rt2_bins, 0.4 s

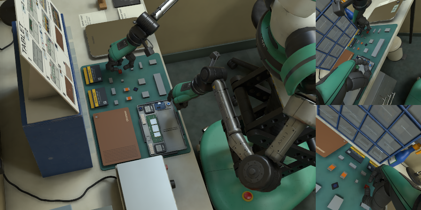R 549 -191 30, -1 1 -100, 100 9 -1, 6, tips 18 32 106, 18 63 108, 6 43 74, -10 40 66, -21 39 60. L 350 8 47, -13 6 -99, -90 42 14, 0, tips 32 -78 94, 29 -110 121, 5 -41 64, -10 -38 59, -22 -37 55. Base. Camera 604 914 1370, -10 -57 -82, -99 15 1

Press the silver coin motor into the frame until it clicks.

0 132 123 127 128 127 130 238 128 128 128 128 128 128 128 128 128 128 128 128 128 128 128 128 128 128 128 128 128 255 128 128 128 128 128 128 128 128 128 128 128 128 128 128 128 128 128 128
